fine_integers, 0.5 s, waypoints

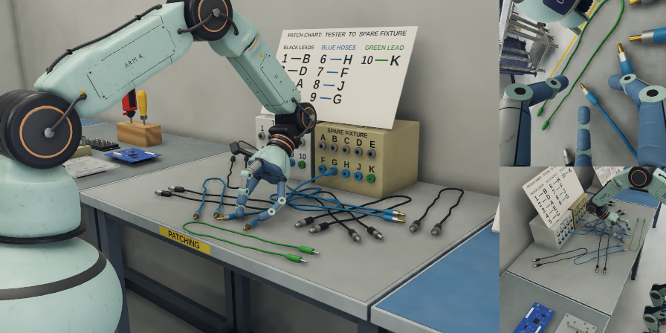R 367 -78 41, -77 -12 -62, 62 9 -78, 54, tips 0 -29 147, 32 27 148, -29 19 147. Base. Camera -370 -846 415, 67 69 -26, 71 -70 -4
36737,-7790,4050,-15727,-18299,8829,5417,0,-2913,14688,3244,2652,14773,-2864,1873,14687,0,0,0

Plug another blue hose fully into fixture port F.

36758,-7985,4290,-15726,-18275,8868,3506,0,-2363,14688,2070,1217,14659,-2103,1261,14685,4,-5,-1
